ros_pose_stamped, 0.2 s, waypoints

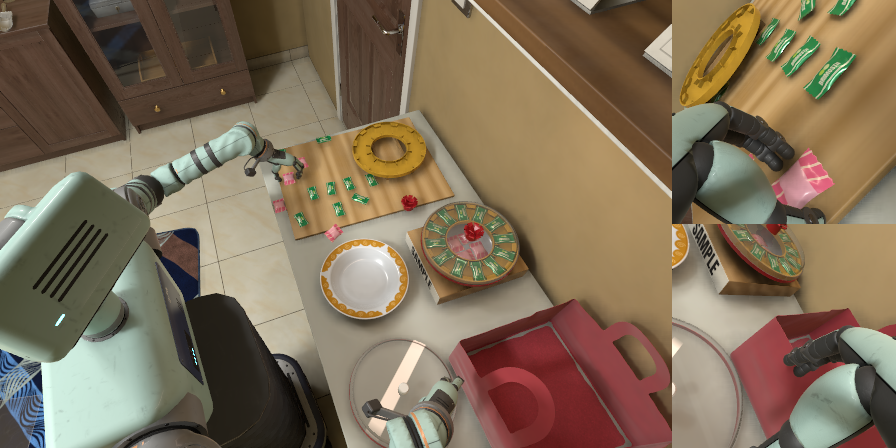R 430 -279 181, 0 0 -100, 94 34 0, 81, tips 13 -10 103, 18 89 104, 3 90 105. L 423 461 22, 0 0 -100, -98 22 0, 43, tips 13 -11 104, 18 -67 105, 4 -67 105. Base. Camera 259 -331 955, 20 51 -84, 90 -43 -5
right_pose: {position: {x: 0.4304, y: -0.2793, z: 0.1815}, orientation: {x: -0.574, y: -0.819, z: 0.000, w: 0.001}}
right_gripper: {position: 0.0806}
right_thumb: {thumb_x: 0.0126, thumb_y: -0.0104, thumb_z: 0.1033}
right_index: {index_x: 0.0178, index_y: 0.0890, index_z: 0.1043}
right_middle: {middle_x: 0.0034, middle_y: 0.0896, middle_z: 0.1053}
left_pose: {position: {x: 0.4233, y: 0.4607, z: 0.0222}, orientation: {x: -0.625, y: 0.781, z: 0.001, w: 0.002}}
left_gripper: {position: 0.0433}
left_thumb: {thumb_x: 0.0129, thumb_y: -0.0114, thumb_z: 0.1043}
left_index: {index_x: 0.0177, index_y: -0.0673, index_z: 0.1051}
left_middle: {middle_x: 0.0035, middle_y: -0.0673, middle_z: 0.1055}
base: {forward: 0.0000, left: 0.0000, turn_left: 0.000}

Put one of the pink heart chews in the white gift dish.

right_pose: {position: {x: 0.4301, y: -0.2797, z: 0.1815}, orientation: {x: -0.575, y: -0.818, z: -0.001, w: 0.001}}
left_pose: {position: {x: 0.4231, y: 0.4606, z: 0.0210}, orientation: {x: -0.625, y: 0.781, z: 0.002, w: 0.002}}
left_gripper: {position: 0.0372}
left_thumb: {thumb_x: 0.0129, thumb_y: -0.0169, thumb_z: 0.1043}
left_index: {index_x: 0.0177, index_y: -0.0618, index_z: 0.1051}
left_middle: {middle_x: 0.0034, middle_y: -0.0624, middle_z: 0.1051}
base: {forward: 0.0000, left: 0.0004, turn_left: 0.000}
